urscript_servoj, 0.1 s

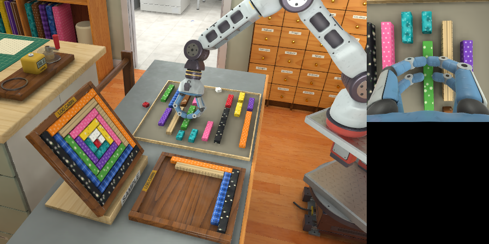R joints 36 40 92 34 49 -14, 887 -283 23, 31 30 -90, 71 -71 1, 0, tips 18 -9 131, 18 5 131, -18 16 131, -18 -16 130. Torso joints 290. Base. Camera 1444 629 758, -42 -70 -58, -87 50 2
servoj([0.6277, 0.6974, 1.6020, 0.6001, 0.8534, -0.2481])
rq_move(255)
set_thumb([0.018, -0.009, 0.131])
set_index([0.018, 0.005, 0.131])
set_middle([-0.018, 0.016, 0.131])
set_ring([-0.018, -0.016, 0.130])
set_torso([0.290])
set_base([0.000, 0.000, 0.0000])

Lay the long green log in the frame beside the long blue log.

rq_move(254)
set_thumb([0.018, -0.007, 0.130])
set_index([0.018, 0.002, 0.129])
set_middle([-0.018, 0.014, 0.130])
set_ring([-0.018, -0.014, 0.129])
